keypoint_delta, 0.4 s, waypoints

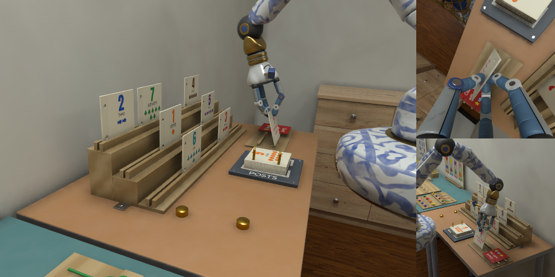R 199 198 876, 32 94 -12, -87 34 35, 0, tips 0 -10 147, 6 4 146, -6 5 146. Base. Camera 301, 1 31 95, 100 -5 0

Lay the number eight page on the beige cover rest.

R500510501503499499495502503t500498500i503502500m497502500 B500500500
